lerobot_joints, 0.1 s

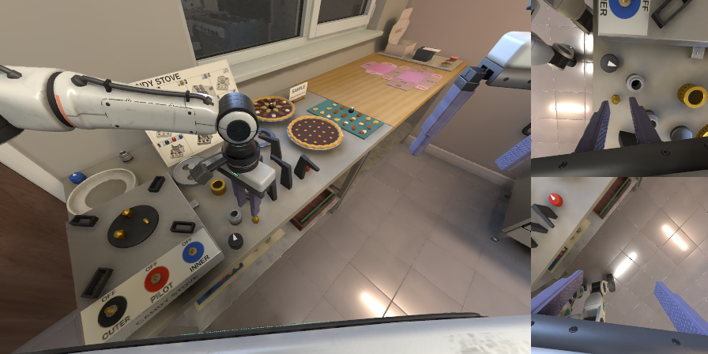R joints 123 73 -93 110 -70 114 -120, 360 -370 282, 0 0 -100, -34 -94 0, 128. L joints 102 17 -104 103 99 -77 42, 399 22 87, 0 0 -100, 66 75 0, 35. Torso joints 389. Base. Camera 147 -6 494, 65 -5 -76, -7 -100 0
{"right_j1.pos": 123.5, "right_j2.pos": 73.2, "right_j3.pos": -92.6, "right_j4.pos": 109.6, "right_j5.pos": -70.0, "right_j6.pos": 113.9, "right_j7.pos": -119.7, "right_grip.pos": 100, "left_j1.pos": 101.6, "left_j2.pos": 16.5, "left_j3.pos": -104.2, "left_j4.pos": 102.6, "left_j5.pos": 98.7, "left_j6.pos": -77.2, "left_j7.pos": 42.4, "left_grip.pos": 28, "t1.pos": 388.5, "forward.pos": 0.0, "left.pos": 0.0, "turn_left.pos": 0.0}

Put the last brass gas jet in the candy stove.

{"right_j1.pos": 123.5, "right_j2.pos": 73.2, "right_j3.pos": -92.6, "right_j4.pos": 109.6, "right_j5.pos": -69.9, "right_j6.pos": 113.9, "right_j7.pos": -119.6, "right_grip.pos": 100, "left_j1.pos": 99.1, "left_j2.pos": 13.9, "left_j3.pos": -105.9, "left_j4.pos": 100.7, "left_j5.pos": 96.3, "left_j6.pos": -74.7, "left_j7.pos": 54.3, "left_grip.pos": 28, "t1.pos": 388.6, "forward.pos": 0.0, "left.pos": 0.0, "turn_left.pos": 0.0}
